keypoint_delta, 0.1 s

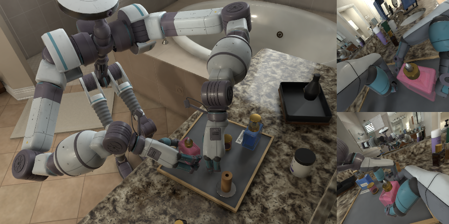R -8 749 569, 65 60 46, 58 0 -82, 67, tips 22 13 153, 30 100 154, 5 101 154. L 67 775 524, 0 100 -3, 7 3 100, 0, tips 21 -43 154, 24 -71 155, 8 -54 87. Camera 809, -7 69 72, 99 10 0

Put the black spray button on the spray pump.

R500500500509500487492500512t501518498i499488499m500493499 L500482500500499500500499500t501488497i502511496m500500497
